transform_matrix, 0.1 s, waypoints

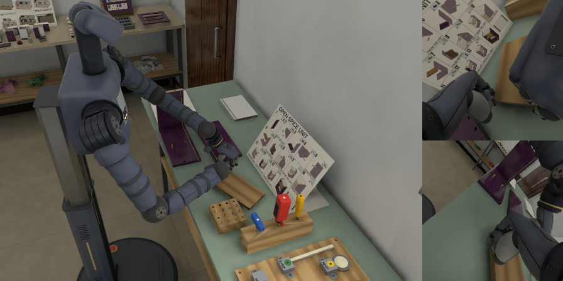R 448 8 886, 12 11 -99, -20 98 8, 0, tips 21 43 81, 18 41 122, 6 44 74, -10 40 66, -22 39 60. L 536 88 889, -2 -2 -100, -95 32 1, 0, tips 21 -44 80, 16 -55 127, 6 -44 74, -10 -40 66, -22 -39 60. Base. Camera 252 -1167 2086, 12 77 -63, 99 -15 1
right matrix: -0.973 -0.197 0.122 0.448 -0.185 0.977 0.106 0.008 -0.140 0.081 -0.987 0.886; gripper: 0.000; thumb: 0.021 0.043 0.081; index: 0.018 0.041 0.122; middle: 0.006 0.044 0.074; ring: -0.010 0.040 0.066; little: -0.022 0.039 0.060
left matrix: -0.325 -0.946 -0.016 0.536 -0.946 0.325 -0.018 0.088 0.022 0.010 -1.000 0.889; gripper: 0.000; thumb: 0.021 -0.044 0.080; index: 0.016 -0.055 0.127; middle: 0.006 -0.044 0.074; ring: -0.010 -0.040 0.066; little: -0.022 -0.039 0.060
base: 0.000 0.000 0.000

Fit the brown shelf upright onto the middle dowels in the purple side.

right matrix: -0.973 -0.188 0.134 0.457 -0.172 0.978 0.117 0.007 -0.153 0.091 -0.984 0.926; gripper: 0.001; thumb: 0.022 0.044 0.080; index: 0.015 0.055 0.127; ring: -0.010 0.040 0.067
left matrix: -0.328 -0.944 -0.028 0.534 -0.944 0.329 -0.027 0.078 0.035 0.018 -0.999 0.929; thumb: 0.022 -0.045 0.081; index: 0.019 -0.038 0.121; ring: -0.010 -0.040 0.067
